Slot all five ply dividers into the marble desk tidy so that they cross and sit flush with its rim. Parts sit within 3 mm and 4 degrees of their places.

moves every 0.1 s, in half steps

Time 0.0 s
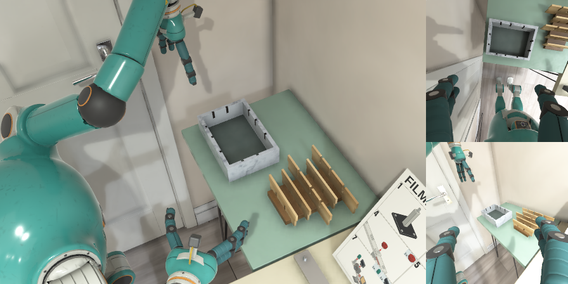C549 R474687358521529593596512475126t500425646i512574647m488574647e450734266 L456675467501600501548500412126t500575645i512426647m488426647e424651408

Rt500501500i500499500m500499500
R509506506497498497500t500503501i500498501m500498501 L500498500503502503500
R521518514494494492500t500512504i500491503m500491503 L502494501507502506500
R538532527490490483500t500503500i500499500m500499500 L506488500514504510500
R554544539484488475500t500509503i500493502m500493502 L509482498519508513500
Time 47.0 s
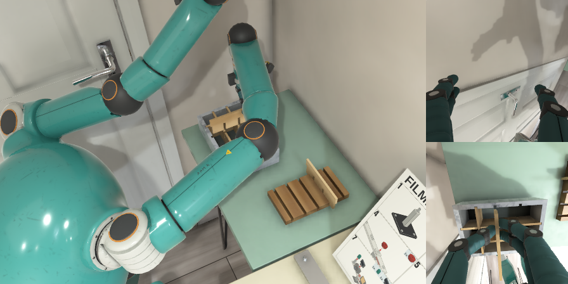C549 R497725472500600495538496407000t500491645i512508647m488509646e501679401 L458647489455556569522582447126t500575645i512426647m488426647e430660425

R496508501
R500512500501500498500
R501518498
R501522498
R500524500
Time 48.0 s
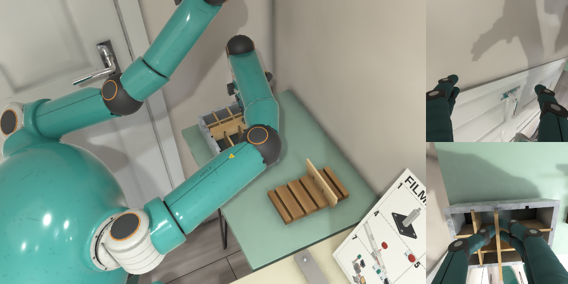C549 R496734472501600496537496407000t500491645i512508647m488509646e502684400 L458647489455556569522582447126t500575645i512426647m488426647e430660425

R502512501499500504500
R502510501497500503500
R500510500
R500510500
R498510499
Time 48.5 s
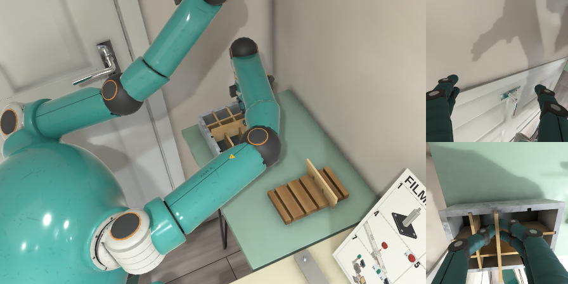C549 R497736472499600495537496407000t500491645i512508647m488509646e502685401 L459647489455556569522582447126t500575645i512426647m488426647e430660425

hold
hold
hold
R496498499
R496494499
R496484499
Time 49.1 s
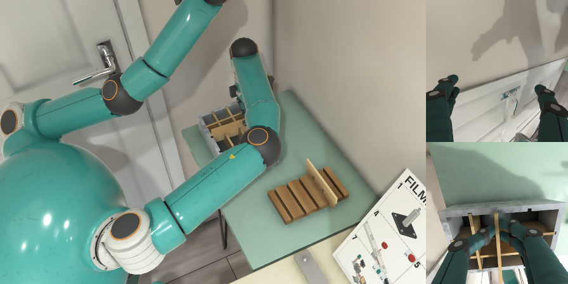C549 R497736472499600495537496407000t500491645i512508647m488509646e502685401 L459648489455556569522582447126t500575645i512426647m488426647e430660425

R498472501
R499462502
R500460500
R500460500
R500464500
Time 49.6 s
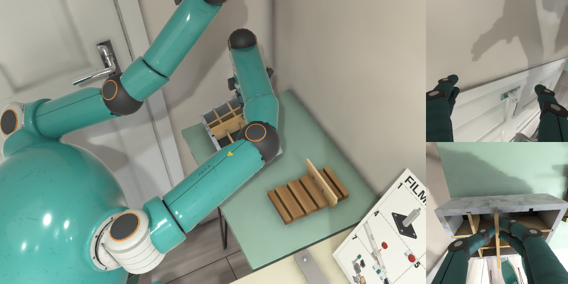C549 R497728472499600495537496407000t500491645i512508647m488508646e501681402 L459647489455556569522582447126t500575645i512426647m488426647e430660425

R498472499
R498482499
hold
R500494500
hold
hold
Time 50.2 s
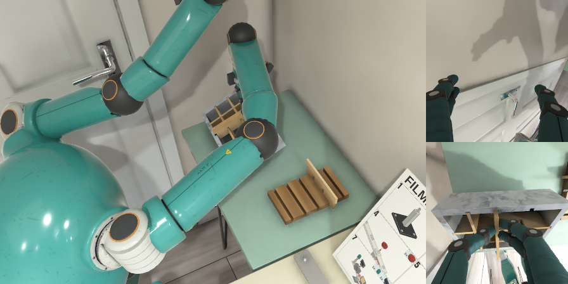C549 R496725472499600495537496407000t500491645i512508647m488508646e500679402 L459648489455556569522582447126t500575645i512426647m488426647e430660425

R502498501
R505500503
R509504505
R513508506
R515512506
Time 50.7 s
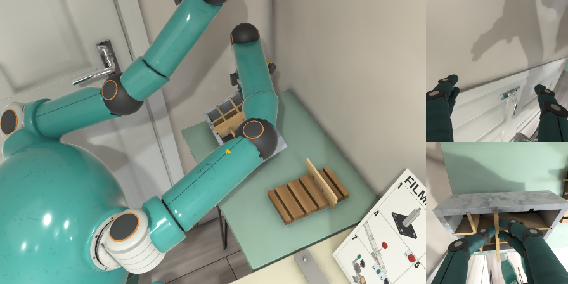C549 R499726473499600495537496407000t500491645i512508647m488508646e500680403 L459647489455556569522582447126t500575645i512426647m488426647e430660425

R517514507
R517516507
R517518507
R513524506
R515522506
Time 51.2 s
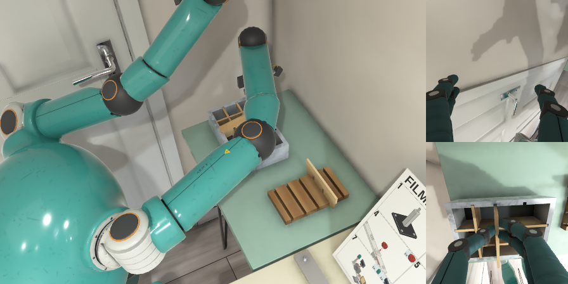C549 R503731475498600495537496407000t500491645i512508647m488508646e499683404 L458647489455556569522582447126t500575645i512426647m488426647e430660425

R513520506
R511516505
R509514505
R505512503
R504510501
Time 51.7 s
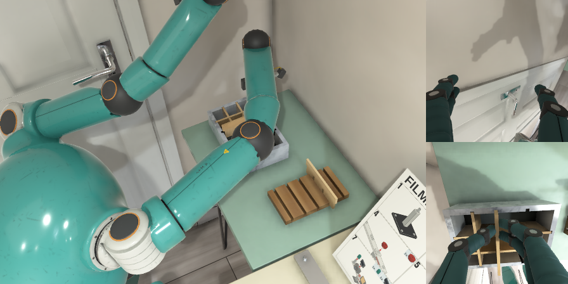C549 R505734476498600495537496407000t500491645i512508647m488508646e499684405 L458647489455556569522582447126t500575645i512426647m488426647e430660425

R504512501
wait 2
R502502501
R500492500i500482491
R496488499
R492486498
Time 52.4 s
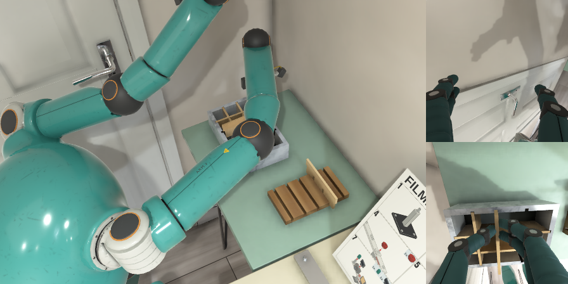C549 R505733476499600495537495407000t500491645i512508647m488508646e499684405 L459648489455556569522582447126t500575645i512426647m488426647e430660425

R494490498500498500500
R496496499
hold
hold
R500502500499502504500
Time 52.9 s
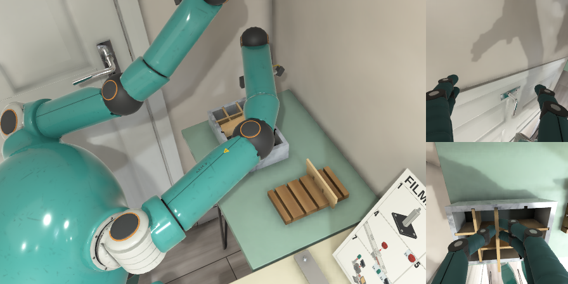C549 R504732476499600495538495408000t500491645i512508647m488508646e499683405 L459647489455556569522582447126t500575645i512426647m488426647e430660425

R500504500497502505500
R500506500496500507500
R500506500496500507500
R500504500
hold
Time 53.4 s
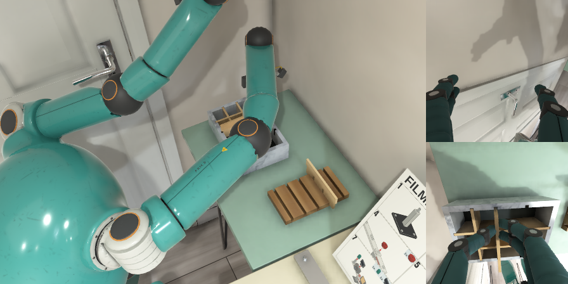C549 R504733476493599492537495407000t500491645i512508647m488509646e497684407 L459647489455556569522582447126t500575645i512426647m488426647e430660425

hold
R500504500500502500500
R500506500499504502500
R500508500
R500506500
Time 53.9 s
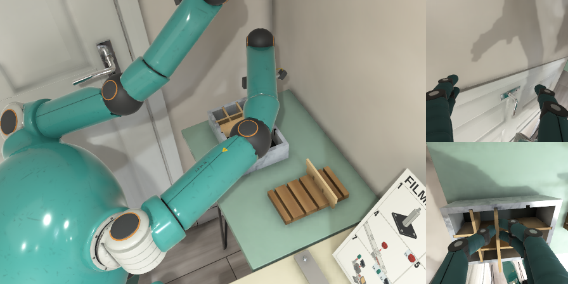C549 R504734476492599492536495407000t500491645i512508647m488509646e497685407 L459647489455556569522582447126t500575645i512426647m488426647e430660425

R500504500
hold
hold
hold
R502502501499500502500
R502504501498500501500
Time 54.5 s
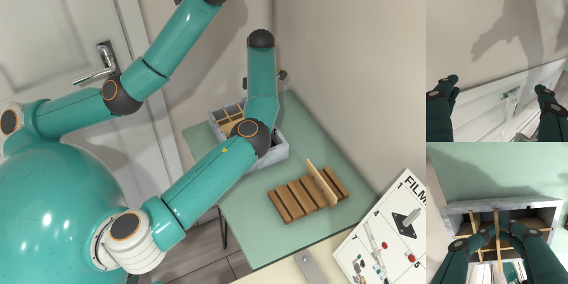C549 R504735476492599491536495407000t500491645i512508647m488509646e497685407 L458647489455556569522582447126t500575645i512426647m488426647e430660425

R502506501498500501500
R502506501
R502508501499502502500
R500508500
hold
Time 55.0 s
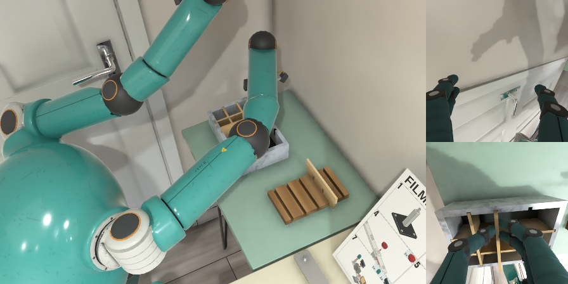C549 R504737476490599490535494407000t500491645i512508647m488509646e496687408 L459647489455556569522582447126t500575645i512426647m488426647e430660425

hold
hold
R500508500
R500516500498500499500
R500520500
R500518500
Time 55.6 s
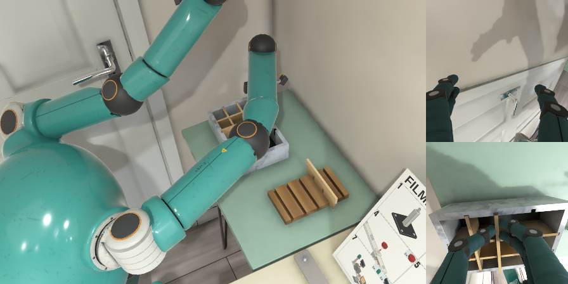C549 R504740476491599490535494407000t500491645i512508647m488509646e496688409 L458647489455556569522582447126t500575645i512426647m488426647e430660425

R500516500
R500510500t500514494i500486494m500488495
Rt500505498i500495498m500496498
R500502500t500499500i500501500m500501500
Rt500498500i500502500m500502500
Rt500497500i500503500m500503500
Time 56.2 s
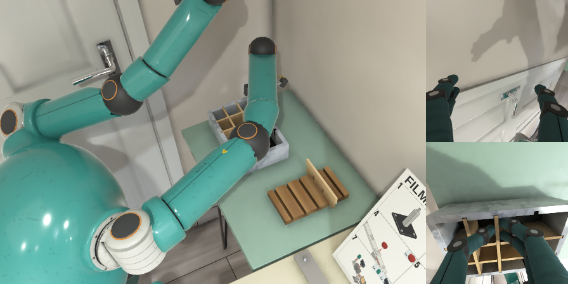C549 R505741476491599490535494407004t500489645i512510647m488510646e497689409 L458647489455556569522582447126t500575645i512426647m488426647e430660425

Rt500496500i500504500m500504500
Rt500496500i500505500m500504500
hold
hold
hold
hold
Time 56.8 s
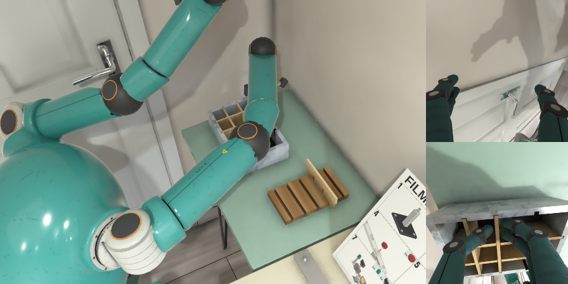C549 R505742476491599490535494407014t500484645i512515647m488515646e497689409 L458647489455556569522582447126t500575645i512426647m488426647e430660425

hold
R500486500
R501472498500502500500
R507454489500508500500
R517446476501518498500
R534458449503532497500
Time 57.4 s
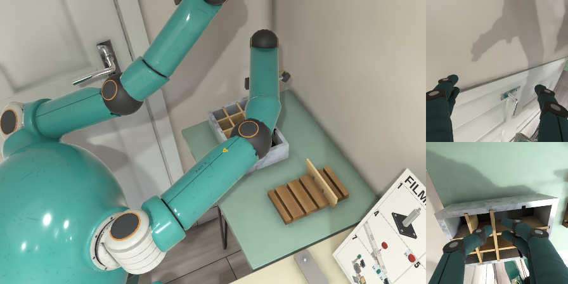C549 R505734474490599490531494405014t500484645i512515647m488515646e498685406 L458647489455556569522582447126t500575645i512426647m488426647e430660425

R550482422502542499500
R559496410502550499500e562492399 Le500500500
R559498412501558496500
R555500411501562496500
R557502412501564496500
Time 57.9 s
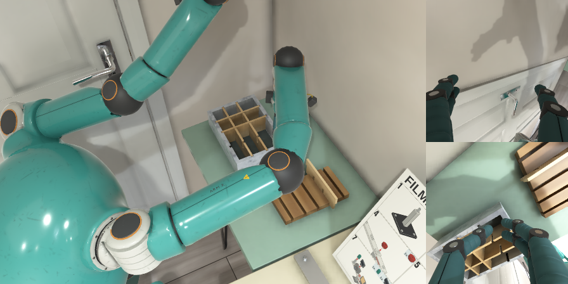C549 R520730451492600498481496402014t500484645i512515647m488515646e513683380 L458647489455556569522582447126t500575645i512426647m488426647e430660425

R557500412500566494500
R556500414500566494500
R557500412499566496500
R559500412499564496500
R558500414497558495500
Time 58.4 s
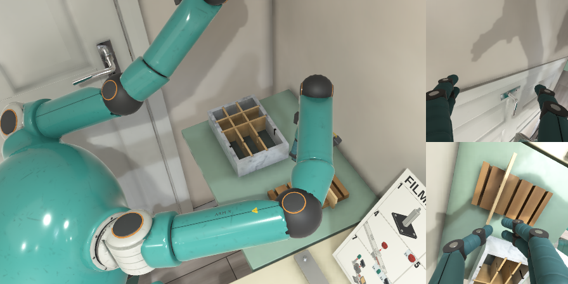C549 R535730427497600502428499431014t500484645i512515647m488515646e517681355 L458647489455556569522582447126t500575645i512426647m488426647e430660425

R556504415497552497500
R547514424497542497500
R539522438497532497500e495494457
R525526461499520498500e498498477
R513522483500510500500
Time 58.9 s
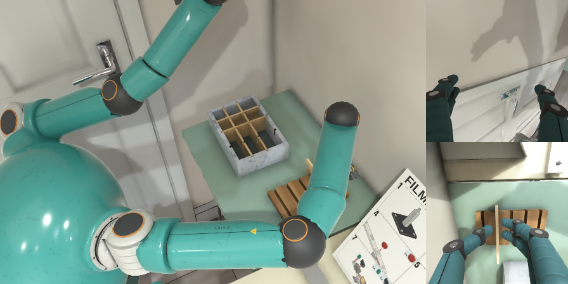C549 R547734409500600500408500460014t500484645i512515647m488515646e515681341 L459647489455556569522582447126t500575645i512426647m488426647e430660425

R504516493500504500500
hold
hold
hold
R499504502
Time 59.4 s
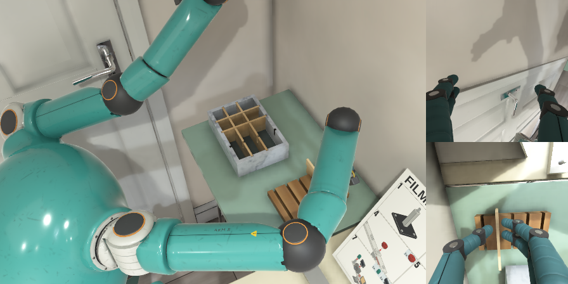C549 R547736408500600500408500462014t500484645i512515647m488515646e515681341 L458647489455556569522582447126t500575645i512426647m488426647e430660425

R499506502
R497512503
R495516503
R498518501
R500518500
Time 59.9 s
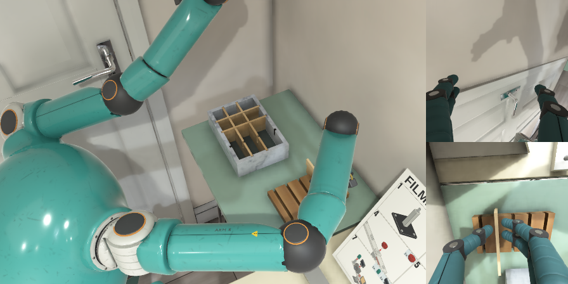C549 R547740409500600500408500462014t500484645i512515647m488515646e516683341 L458647489455556569522582447126t500575645i512426647m488426647e430660425

R500514500
R500508500
R500504500
hold
hold
Rt500504500i500495499m500497500
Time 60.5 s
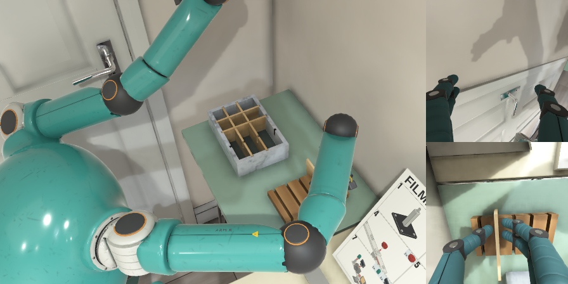C549 R547742409500600500408500462014t500484645i512515647m488515646e516683341 L458647489455556569522582447126t500575645i512426647m488426647e430660425

Rt500505500i500494499m500496500
Rt500505500i500494499m500496500
Rt500505500i500495500m500496500
Rt500505500i500496500m500496500
Rt500499500i500501500m500496500
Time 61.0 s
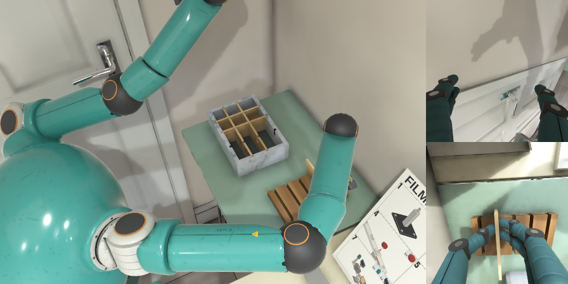C549 R547742409500600500408500462003t500490646i512510647m488510647e516683341 L458647489455556569522582447126t500575645i512426647m488426647e430660425

Rt500505498i500496498m500497499
Rt500513493i500490495m500492496
Rt500521489i500485493m500487493
Rt500521489i500484493m500485493
hold
Ri500484493
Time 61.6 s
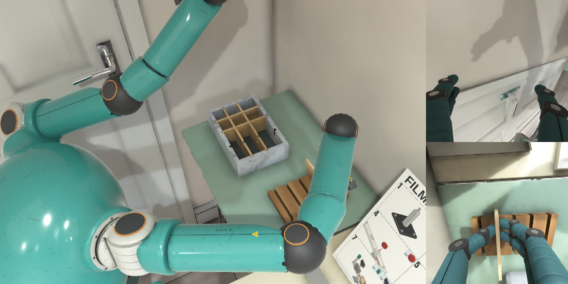C549 R547742409500600500408500462000t500492645i512509646m488509646e516683341 L459647489455556569522582447126t500575645i512426647m488426647e430660425

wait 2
R500486500
R500468500
R500442500
R497422505498496499500
R483422524498482499500
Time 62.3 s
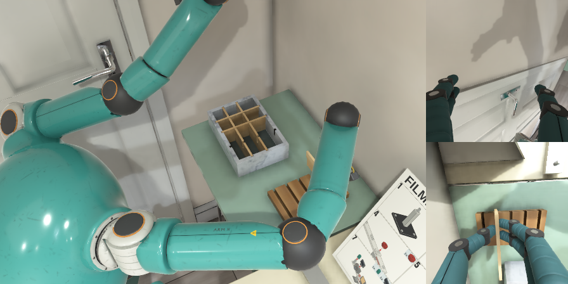C549 R546731409500600500408500461000t500492645i512509646m488509646e515680342 L459647489455556569522582447126t500575645i512426647m488426647e430660425

R466436549499464502500
R450464570499446502500
R441486584499432502500e501494566
R438500587499422502500e499498572
R441500584499418504500e496500578
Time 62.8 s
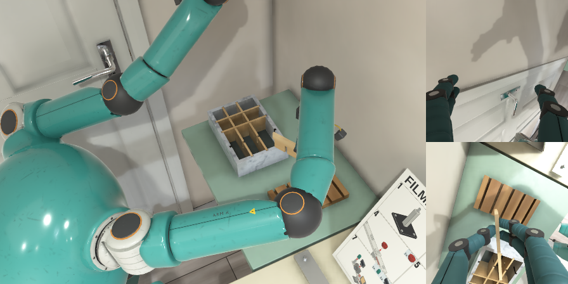C549 R534722427499600499440498420000t500492645i512509646m488509646e516678357 L458647489455556569522582447126t500575645i512426647m488426647e430660425

R443500580499418504500
R441500582499420502500
R441502584499420502500
R438502585499422502500
R442504580499434502500
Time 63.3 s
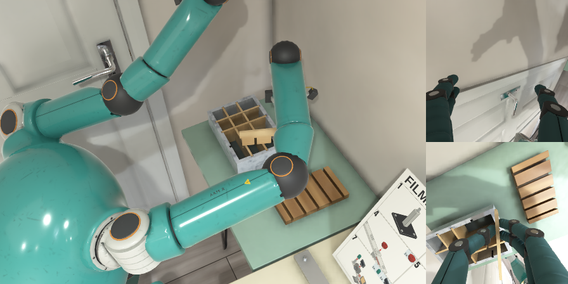C549 R518722450498600496511496401000t500492645i512509646m488509646e512679379 L459647489455556569522582447126t500575645i512426647m488426647e430660425

R450508570500450500500
R467514547500470500500
R481518526500484500500
R493512511
hold
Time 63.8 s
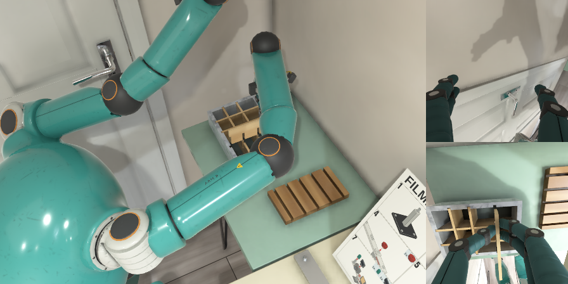C549 R510725461499600495536496407000t500492645i512509646m488509646e508680391 L459647489455556569522582447126t500575645i512426647m488426647e430660425

hold
hold
R498502499501500496500
R498506501502500492500
R498508501
R498512499
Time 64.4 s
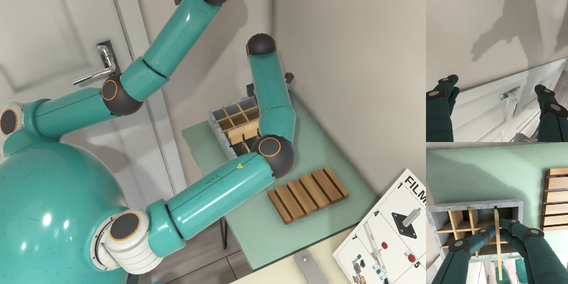C549 R510726462503600496536495407000t500492645i512509646m488509646e508681390 L458647489455556569522582447126t500575645i512426647m488426647e430660425

R500518500501500498500
R500522500t500519490m500484492
R498522499
R500522500
R500520500
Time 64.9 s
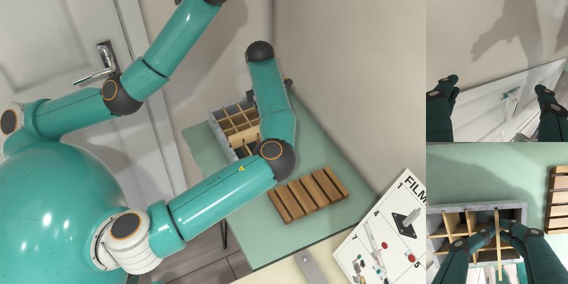C549 R510732461504600496536495407000t500492645i512509646m488509646e509683390 L458647489455556569522582447126t500575645i512426647m488426647e430660425

R500516500
R500514500499500502500
R500512500499500504500
R500512500
R502512501499500504500
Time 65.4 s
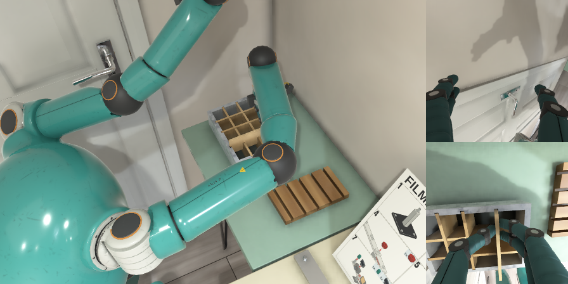C549 R510735461502600496536495407000t500492645i512509646m488509646e509685390 L459647489455556569522582447126t500575645i512426647m488426647e430660425

R502510501
R500508500
hold
R500502500
hold
hold
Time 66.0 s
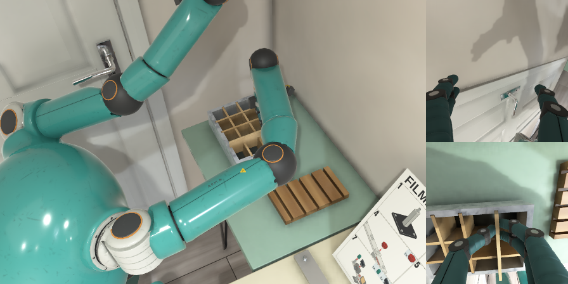C549 R510737461501600495536495407000t500492645i512509646m488509646e509686390 L458647489455556569522582447126t500575645i512426647m488426647e430660425

R500508500
R500514500
R500518500
R500518500
R500516500
